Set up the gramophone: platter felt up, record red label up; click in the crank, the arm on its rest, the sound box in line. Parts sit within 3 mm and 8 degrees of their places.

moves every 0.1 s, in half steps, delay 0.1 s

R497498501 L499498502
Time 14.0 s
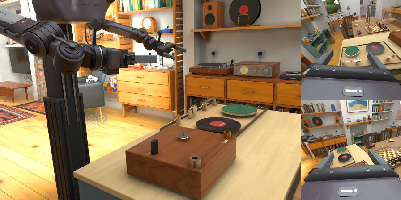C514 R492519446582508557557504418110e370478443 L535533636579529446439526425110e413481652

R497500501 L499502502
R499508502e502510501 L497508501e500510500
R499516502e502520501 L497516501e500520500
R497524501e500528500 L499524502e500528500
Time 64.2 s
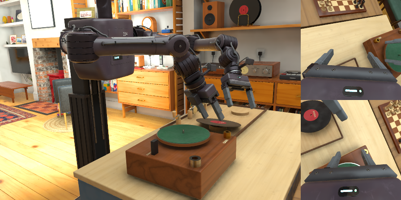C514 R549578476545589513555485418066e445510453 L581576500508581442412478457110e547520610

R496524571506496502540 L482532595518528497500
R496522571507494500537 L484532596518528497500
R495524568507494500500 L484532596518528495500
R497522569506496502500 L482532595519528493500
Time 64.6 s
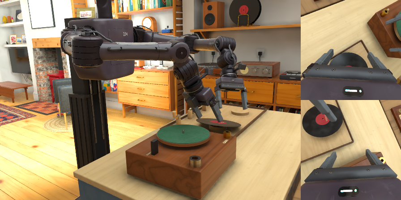C514 R548584491543588519558490419101e448513455 L577584520499588452405485474110e548519622

R496522571508496503500 L482532595517528492500
R495524568508494503500 L485530595516528493500
R496524563506496502500 L486530590516526493500
R496520559506496502500 L487526581514524492500
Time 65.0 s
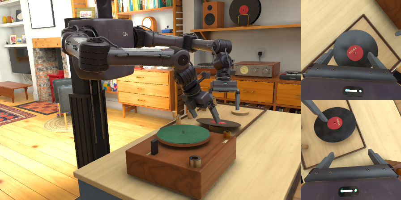C514 R548589506541588526561495421110e452517457 L574591541496593464400493494110e547518634

R495518553506496502500 L487524572511520493500
R496514545504498500500 L489520562509516494500
R496512536503498499500 L492516550508512495500
R496510526 L494510536505508496500
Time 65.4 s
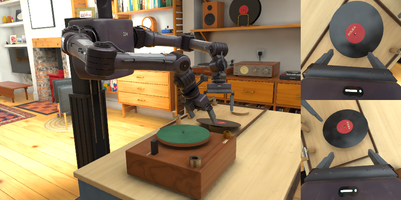C514 R548593518539587530563499422110e456521460 L572597558496596473400498509110e545517643

R497506517502498501500 L494506525504506498500
R498502511 L495504516503504499500
R497500505
hold
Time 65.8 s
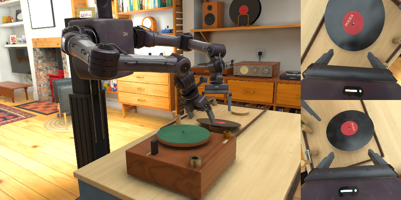C514 R548595523538587532564500423110e458522462 L571599564496597476401500514110e544517646

hold
hold
hold
hold
L497498501
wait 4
R497498498
R498498496 L498498499
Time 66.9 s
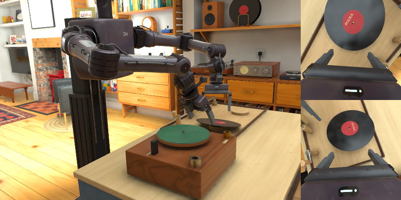C514 R547595523538587532564500423110e458522462 L571599564496597476401500514110e544517647

hold
L497498498
hold
hold
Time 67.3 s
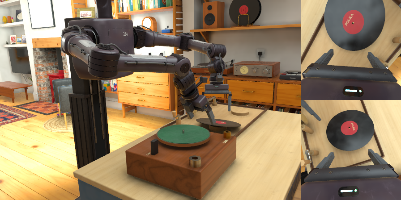C514 R547595522538587532564500423110e458522462 L571599564496597476401500514110e544517646

L497510501
L499522502
L500534500
L501540498499502497500
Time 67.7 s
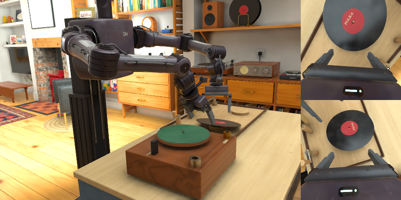C514 R547595522538587532564500423110e458522462 L571601564496597476401500514110e544518646

L498536499
L496528500500500500500
L495518497
L495508497
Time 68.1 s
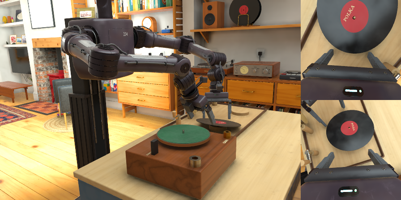C514 R547595522538587532564500423110e458522462 L572609564497597476401500515110e544521645

L493500496
L493498493
L493498493
L493498493
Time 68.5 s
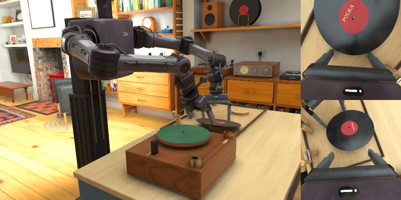C514 R547595522538587532564500423110e458522462 L571611563497597476401500515110e544522644

L493498496
L495498497
hold
L499498502
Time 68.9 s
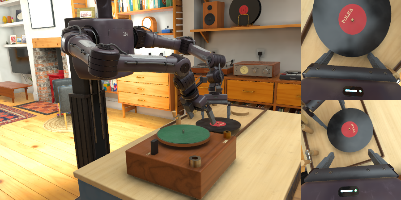C514 R547595522538587532564500423110e458522462 L570611562497597476401500515110e544522644

L501496506
L503496507
L502496504
L501498503
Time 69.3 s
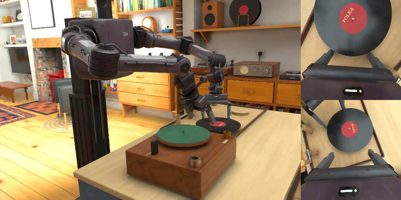C514 R547595522538587532564500423110e458522462 L571610563497597476401500515110e544522644

hold
hold
L497498501
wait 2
R497508501 L497498501493500500500
